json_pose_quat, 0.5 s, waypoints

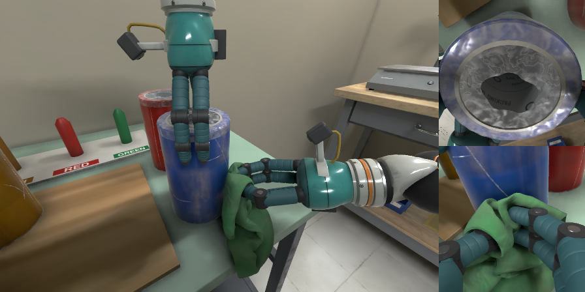R 420 -46 68, 33 90 -26, 92 -38 -13, 0, tips 0 -10 144, 12 4 145, -12 5 145. L 447 22 147, 0 -1 -100, 100 -1 0, 98, tips 0 57 146, 12 -59 147, -12 -57 147. Base. Head -2 30. Camera 199 -3 265, 87 -3 -50, -3 -100 0
{"right": {"position": [0.420, -0.046, 0.068], "rotation": [0.379, -0.680, -0.411, -0.474], "gripper": 0.000, "thumb": [0.000, -0.010, 0.144], "index": [0.012, 0.004, 0.145], "middle": [-0.012, 0.005, 0.145]}, "left": {"position": [0.447, 0.022, 0.147], "rotation": [0.001, 0.710, 0.704, -0.004], "gripper": 0.098, "thumb": [0.000, 0.057, 0.146], "index": [0.012, -0.059, 0.147], "middle": [-0.012, -0.057, 0.147]}, "base": [0.000, 0.000, 0.000], "head": [-0.035, 0.523]}

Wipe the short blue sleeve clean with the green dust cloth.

{"right": {"position": [0.422, -0.042, 0.148], "thumb": [0.000, 0.017, 0.128], "index": [0.012, -0.015, 0.134], "middle": [-0.012, -0.016, 0.134]}, "left": {"position": [0.446, 0.021, 0.144], "rotation": [0.002, 0.855, 0.518, 0.000], "gripper": 0.083, "thumb": [0.000, 0.022, 0.143], "index": [0.012, -0.031, 0.147], "middle": [-0.012, -0.030, 0.147]}}
